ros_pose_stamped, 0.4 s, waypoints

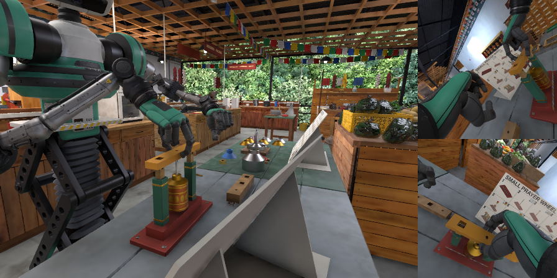R 432 -38 200, 2 19 -98, 100 0 2, 29, tips 15 24 124, 23 68 125, 6 68 125, -10 42 56, -22 41 51. L 464 159 202, 38 -43 -82, -52 64 -57, 11, tips 18 -28 106, 18 -66 108, 6 -44 74, -10 -40 66, -21 -39 60. Base. Camera 730 -495 336, -41 89 -19, 91 42 1
right_pose: {position: {x: 0.4318, y: -0.0382, z: 0.1999}, orientation: {x: -0.703, y: -0.705, z: -0.074, w: 0.058}}
right_gripper: {position: 0.0286}
right_thumb: {thumb_x: 0.0152, thumb_y: 0.0244, thumb_z: 0.1241}
right_index: {index_x: 0.0232, index_y: 0.0678, index_z: 0.1255}
right_middle: {middle_x: 0.0063, middle_y: 0.0681, middle_z: 0.1252}
right_ring: {ring_x: -0.0099, ring_y: 0.0425, ring_z: 0.0560}
right_little: {little_x: -0.0217, little_y: 0.0415, little_z: 0.0512}
left_pose: {position: {x: 0.4644, y: 0.1591, z: 0.2019}, orientation: {x: -0.322, y: 0.898, z: -0.279, w: 0.111}}
left_gripper: {position: 0.0115}
left_thumb: {thumb_x: 0.0175, thumb_y: -0.0281, thumb_z: 0.1065}
left_index: {index_x: 0.0178, index_y: -0.0656, index_z: 0.1079}
left_middle: {middle_x: 0.0062, middle_y: -0.0436, middle_z: 0.0744}
left_ring: {ring_x: -0.0098, ring_y: -0.0402, ring_z: 0.0664}
left_little: {little_x: -0.0214, little_y: -0.0391, little_z: 0.0598}
base: {forward: 0.0000, left: 0.0000, turn_left: 0.000}

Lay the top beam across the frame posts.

right_pose: {position: {x: 0.4319, y: -0.0381, z: 0.1928}, orientation: {x: -0.703, y: -0.705, z: -0.074, w: 0.058}}
right_gripper: {position: 0.0138}
right_thumb: {thumb_x: 0.0170, thumb_y: 0.0446, thumb_z: 0.1185}
right_index: {index_x: 0.0227, index_y: 0.0553, index_z: 0.1216}
right_middle: {middle_x: 0.0054, middle_y: 0.0578, middle_z: 0.1211}
right_ring: {ring_x: -0.0104, ring_y: 0.0420, ring_z: 0.0564}
right_little: {little_x: -0.0210, little_y: 0.0406, little_z: 0.0520}
left_gripper: {position: 0.0114}
left_thumb: {thumb_x: 0.0176, thumb_y: -0.0281, thumb_z: 0.1065}
left_index: {index_x: 0.0176, index_y: -0.0662, index_z: 0.1077}
left_middle: {middle_x: 0.0062, middle_y: -0.0436, middle_z: 0.0748}
left_ring: {ring_x: -0.0099, ring_y: -0.0406, ring_z: 0.0663}
left_little: {little_x: -0.0211, little_y: -0.0393, little_z: 0.0593}
base: {forward: 0.0001, left: 0.0002, turn_left: 0.000}
